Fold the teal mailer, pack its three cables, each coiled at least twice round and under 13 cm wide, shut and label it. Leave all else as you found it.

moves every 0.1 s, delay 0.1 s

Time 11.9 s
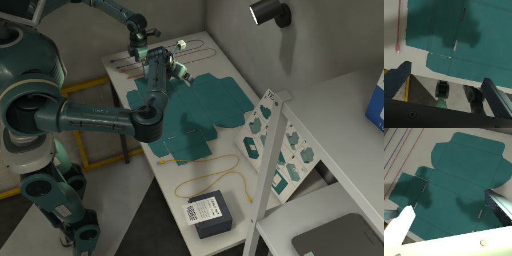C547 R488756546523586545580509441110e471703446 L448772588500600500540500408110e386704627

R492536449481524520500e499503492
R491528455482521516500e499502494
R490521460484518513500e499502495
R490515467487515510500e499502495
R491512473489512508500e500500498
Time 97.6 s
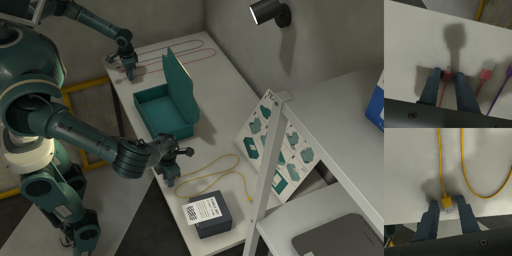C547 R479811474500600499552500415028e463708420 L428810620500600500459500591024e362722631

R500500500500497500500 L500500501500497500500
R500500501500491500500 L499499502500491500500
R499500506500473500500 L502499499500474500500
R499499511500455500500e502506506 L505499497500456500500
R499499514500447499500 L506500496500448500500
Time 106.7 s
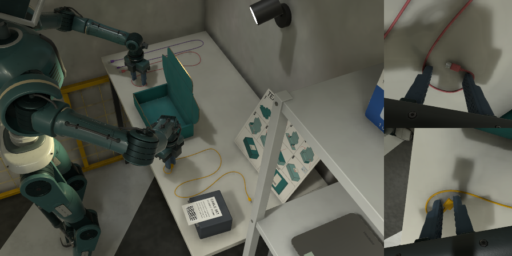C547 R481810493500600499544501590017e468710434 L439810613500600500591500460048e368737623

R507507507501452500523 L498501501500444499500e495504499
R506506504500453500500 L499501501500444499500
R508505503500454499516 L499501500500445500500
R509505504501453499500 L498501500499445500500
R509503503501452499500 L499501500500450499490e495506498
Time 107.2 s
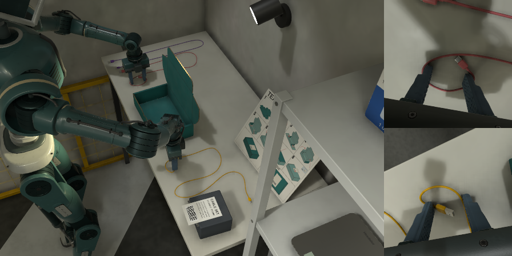C547 R484811495500600499459501591053e469710438 L438810613500600500581500558048e365741621

R506502504501450500500 L499500500500476500490
R506502505501452500488e501499505 L501497500500503500489
R504502504501477500500e501498504 L501489501500518500500
R501499503501504500488 L500482500500525500500
R498491501501518501500 L500481500500537500503
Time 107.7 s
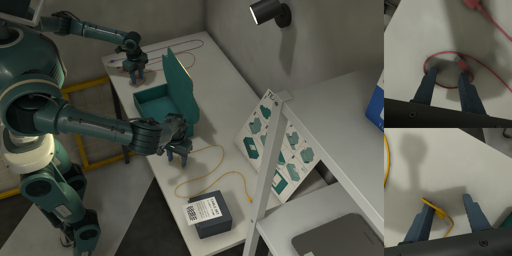C547 R487811496501600499412501547039e470709440 L438807613500600500572500570034e365739623

R498483500501524501500 L500485500500549500506
R500481499501537501500 L499492500500554501500
R501484499501549500505e499493493 L499498500500555501503
R500492499500554500500e500495498 L500500499500555500500
R500498500500555501500e500499500 L499500500500555500503
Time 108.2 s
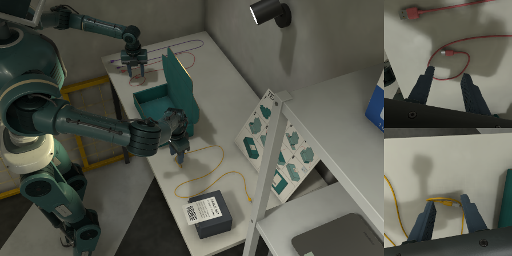C547 R487803496501600500460500592044e470705436 L438802613500600500599500484043e365734626

R500500499500555501500 L499500500500555501500
R501500499500556500504 L499500500500556501500
R501501499500556500500e499501497 L499500500500555500500
R501500499501556500503 L499500500500555500505e502492504
R501500500501555500500 L500501499500556501500
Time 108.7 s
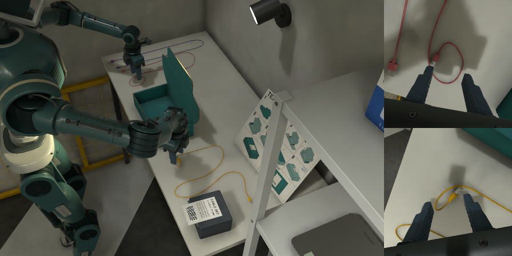C547 R487803496500600500559500581051e469707435 L437802613500600499537499407050e366730628

R500500499500555501500 L500500500501556501503
R500500499500556501500e499502498 L499500500500555500500
R500500499500555500505 L499500500500555500503
R500501499500555500500e500501500 L499500500500556500500
R501501499501556500500 L499500500500556501503
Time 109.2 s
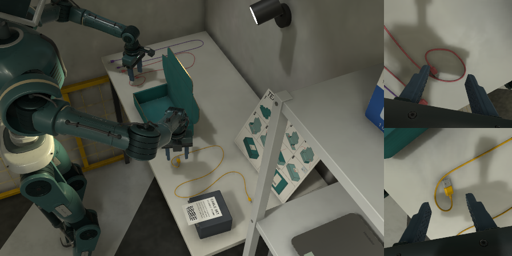C547 R487803496500600499600500490056e469708434 L437802613500600500438500422057e366727629

R501500500501556500500 L499500500501555501500
R500500499500555501505e499503498 L500500499500555500503e502492502
R501500499500555501500 L499500499500555500500
R501500499500556500500 L499500500501556501500
R500500499500556500500e499501497 L499500500500556501500
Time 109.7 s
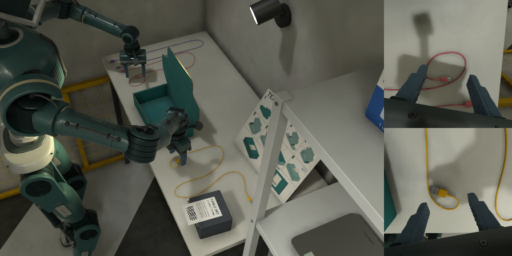C547 R488803495499600500542500409061e468710433 L436802613500600500401500513063e367724630

R500500500501555500504 L500500500500555500505
R501500500501555500500 L499500500500555500500
R501500499501555500503e499502498 L499500499500552501500
R500500499500555500500 L499500500500532501500
R500500499500551501500 L500500500500511500500
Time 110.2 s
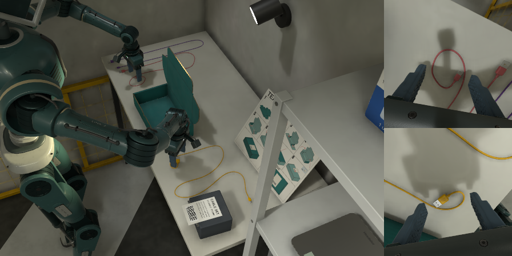C547 R488803495500600500443500418068e468711432 L436802612500600500456500590068e368722630

R500500499500532500500
R501500500500512500500
hold
hold
R500504501501516500486 L500502501500507500487
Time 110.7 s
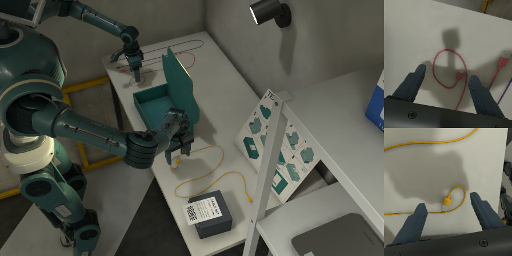C547 R488803495500600500416500447068e467712432 L436802612500600500459500591068e368722630

R501507503501533500473e501504505 L501504501500514500473
R503508504500539500500 L501504500500517500500
R503508504500536500500 L501504500500517500468
R501512502500522500500 L501504501501517500500
R501515501500508500503 L501504500501517500472
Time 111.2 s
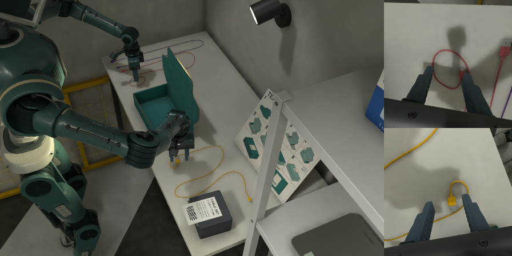C547 R489807496500600500400500500041e467716434 L436804613500600500485500599036e368722630

R500512501 L501504500500517500500
R500508500500498500510 L501505501500516500500
R500503500500490500500 L501510501500510500500
R498502499500479500500e501497502 L500514500500503500503e504503498
R498502499499463500500 L500512500
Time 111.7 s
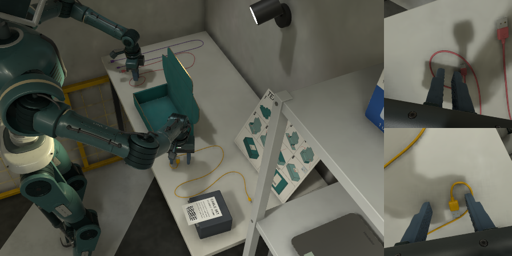C547 R489811497500600501400500493052e467717435 L436808613500600500510500600013e370724629

R498502498499449499500 L501507500500498500511
R498502498499442499500e501496501 L500504500500490500500
R499502497499441499500 L500501500500482500513
R500503497499441500500 L501501499500478500500
R500503498499441500500e502496503 L501501499500477500512
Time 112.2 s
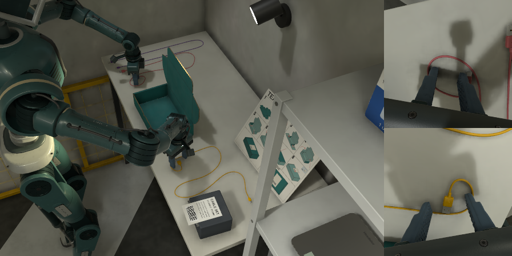C547 R488811497500600501449501414052e468716436 L436810613500600500492500600038e370725628

R500502498499441499500 L500500500500477500500
R500502498500440499500 L500500500500474500500
R500502499500440499500e501496502 L501500500500463499500
R499502499500441499500 L501500500500453499500
R499502500500441499500 L501501501500447500500
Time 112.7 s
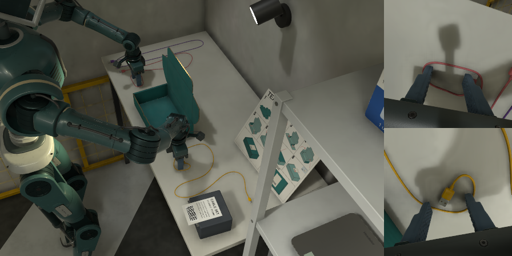C547 R488811497499600500552500415052e469713437 L437810613500600500439500579047e369727628

R499502500500440500500e502496503 L501501501500445500500e500503499
R499502500499441500500 L501500500500446499500
R499502499499441499500 L501500500500446499500
R498503499499440500500e501497503 L500501500499445500500
R498503497499440500500 L501500500500445500500
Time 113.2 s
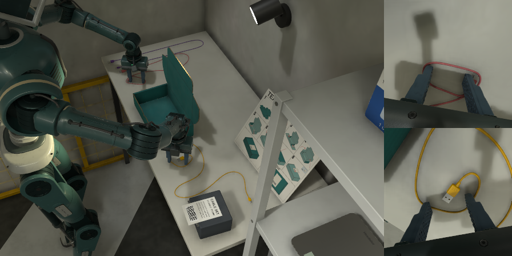C547 R487811497500600500600500506052e469712439 L437810613500600500401500490047e369729627

R499502497499441499500 L501500500500446500500
R499502497499441499500e501496502 L501500500500446499500
R500503497499440499500 L500500500500445499500
R501503498499440499500 L501500500500446500500e499505498
R501503498499441499500 L501501499500446500500
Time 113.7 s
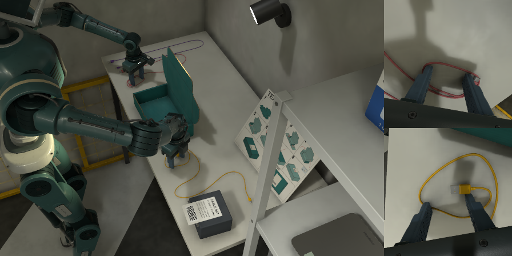C547 R486811497500600500540500592052e470710440 L437810613500600500457500410048e368733626

R502503498500441499500e501496502 L502500500500445499500
R503502498500441499500 L501500500500445499500
R503502499500440499500 L501501500500446500500e499505498
R501502499500440499500 L501501500499446500500
R502502500500446499488e501498503 L501501501500445499500
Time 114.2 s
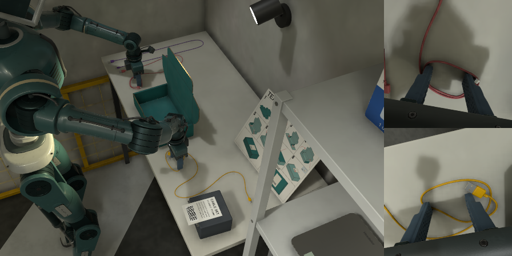C547 R486811497500600500438500578052e470709440 L438810613500600500554500416048e367736624

R502501501500473500500 L500501501500445500500
R501499501501502500486 L500501500500446500500
R499490501501517500500 L501501500500446500500
R500482500501524500503 L500501500500445500500e498506497
R501481499501536500500 L499501501500446500500
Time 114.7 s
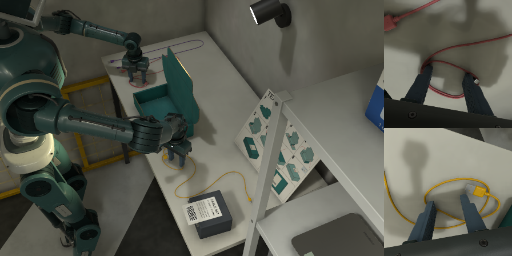C547 R487808497501600500425500566039e470706439 L438810613500600499600500502048e366740622

R500485499500548501500e499492493 L499501501501446500500
R500491499500554501500e500495498 L500501500500445500500
R500497500500556501505e500500500 L500501500500450500490
R501500499500556500500 L499500500500476500490
R501501499500555500500e500501500 L500497500500504499490
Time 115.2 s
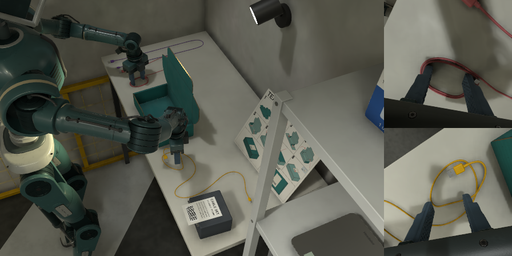C547 R487802496500600500508500600046e470705437 L438810613500600500558500582040e365743620

R500501499501555500500 L501489500500518500500
R500500500501555500504 L501481500500524500500
R500500499500555501500e499503498 L500480500500537500500
R501500498500556501503 L499485500500549500505
R501500499500556500500e500501500 L500492500500554500500
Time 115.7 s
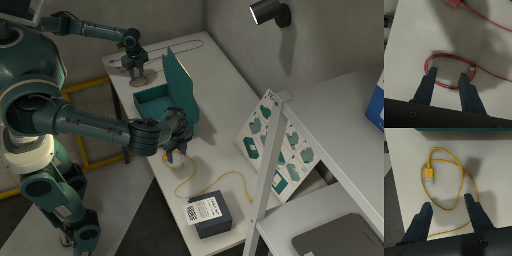C547 R487803496500600500590500544053e469706436 L438803613500600500589500545035e364738623

R500501499500556500500 L500498499500555500504
R500500500501555500500 L499500500500555501500
R500500499501555500505e499501498 L499500500500555501503e502490505
R500500499500556501500 L499500499500556500500
R501500500500555501500 L499499500500555500500
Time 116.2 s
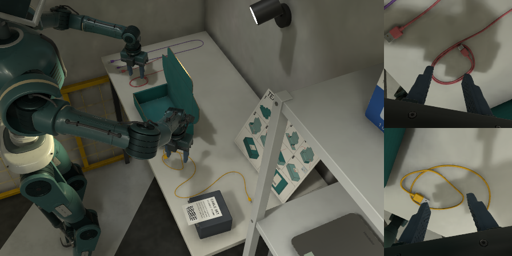C547 R487803495500600500583500445058e469707435 L437802613500600500584500446046e365734626

R501500499501555500500e499502497 L499500500500555501500
R501500499501556500504 L499500500500556501505
R500500499500555500500 L499500500500556500500
R500500499500555501503e499503498 L499500500500555500503
R500500499501556500500 L500500499500555500500
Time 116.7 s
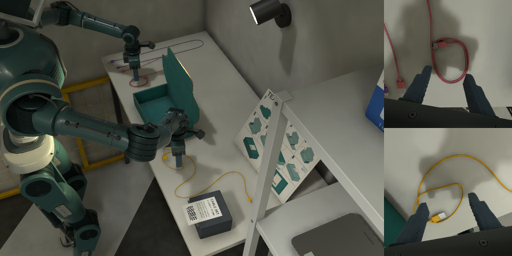C547 R487803495500600500495500400065e468709434 L437802613500600499496499400054e365730627

R501500499501556500500e499501497 L500500500501556500503
R501500499500555501500 L499500500501556501500
R501500500500552501500 L499500500500555501503
R500500500500533500500 L499500500500555501500e502492503
R500500500500511499503 L499500500500556500503
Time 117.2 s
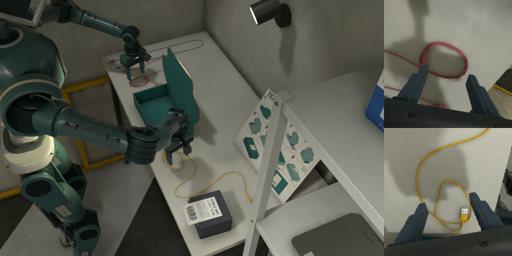C547 R488803495499600500414500449065e468710432 L436802613499600500412499452060e366727629

R500500500 L499499500500556500500
R500500500500500500500 L499500499500555500500
L500500499500555501500
L499500500500555501505
L499500500500555500500
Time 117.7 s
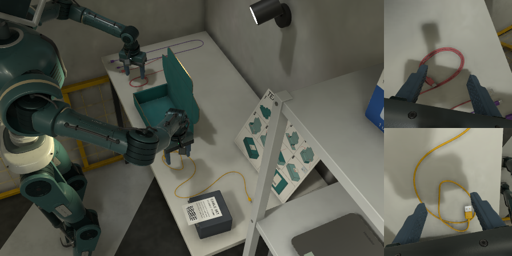C547 R488803495500600500412500452068e468710432 L436802612499600500414499552067e367725629

L499500500500552500500e502493502
L500500500501532500500
L500500500500511500500
hold
L500500500500500500500
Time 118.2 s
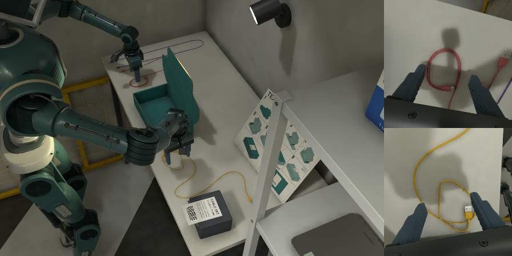C547 R488803495500600500412500452068e468710432 L435802612500600500459500591068e367723630

R499500501500497500505e501497502 L501500500500501500488
R498499504500482500500e502497505 L502501500500507500500
R497497508500465500508e503496508 L502503500500513500476
R497497509500457500500 L503504500500517500500
R497497510500457500505 L503504500500517500482
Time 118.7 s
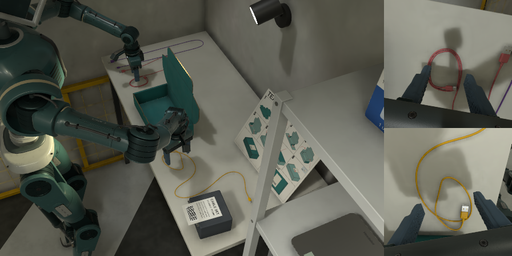C547 R487802497500600500434500425079e469709435 L436803612500600500471500596044e368723630

R497497510500457500500 L503504500501517500500
R497497510499456499506e503496510 L503504500501517500484
R497496509499456499500e503494510 L504504500500517500500
R496497509500459500500e502495507 L503505500500516500500
R498499505500475501500e501499504 L502509500500510500500
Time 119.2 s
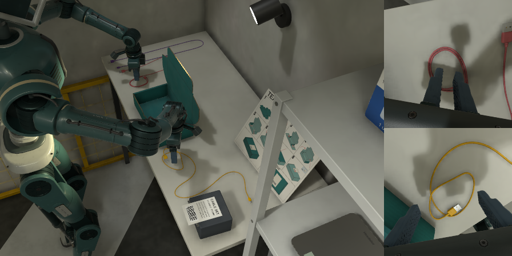C547 R485800502500600500510500400090e470707439 L438805612500600500504500600017e370724629

L501514500500504500503
R500499501500499500500 L500513500
L499508500500498500514
R500500500 L500503500500490500500
L500501500500481500519
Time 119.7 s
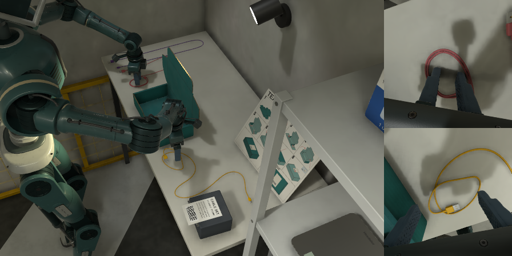C547 R485800503499600500524500403090e470707440 L438810612500600500507500600033e371726628

L500500500500477500500
L500500500500474500500
L500501500500463499500
L500501501500451499500e498503499
L499500501500445500500
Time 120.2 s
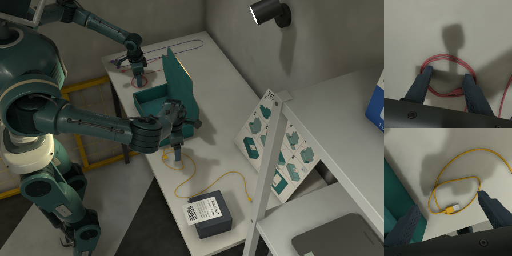C547 R485800503499600500524500403090e470707440 L438810612500600501453500588048e371728627

L499500500499444500500
L499500500500444499500
L500500500500444499500
L500501500500444499500e499503499
L500501500500444500500
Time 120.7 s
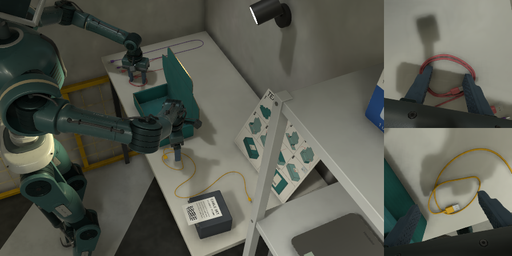C547 R485800503499600500524500403090e470707440 L438810613500600500400500503048e369730626

L500500500500443500500
L500500500500444499500
L500500501500444499500
L499501501499444499500
L499500501500443499500e497504499
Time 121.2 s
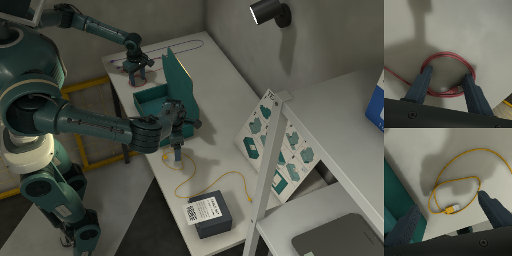C547 R485800503499600500524500403090e470707440 L438810613500600500448500415048e367734625

L500500500500444500500
L500500500500444500500
L500501500500444499500
L500500500500444499500
L500500500500443499500
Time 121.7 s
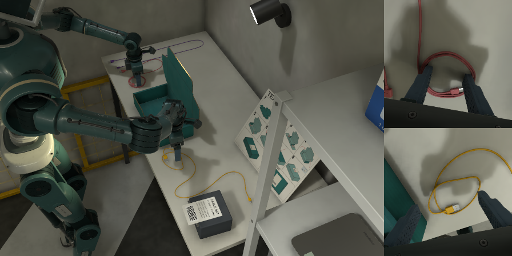C547 R485800503499600500524500403090e470707440 L438810613500600500548500413048e366738623

L500501500500444500500e499506497
L500500500500444500500
L501500501500443499500
L500501500500444499500
L500501499500444500500e498507495
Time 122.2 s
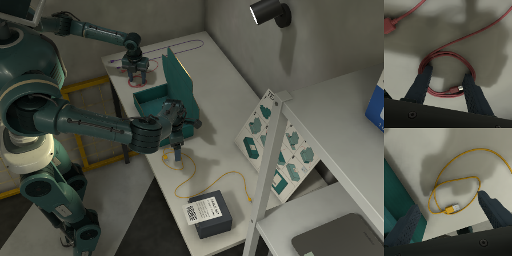C547 R485800503499600500524500403090e470707440 L438810613500600500600500499048e365742621

L500501499500444500500
L500501499500444499500
L500501499500449499490
L500500499500474500490
L500497500500503500490
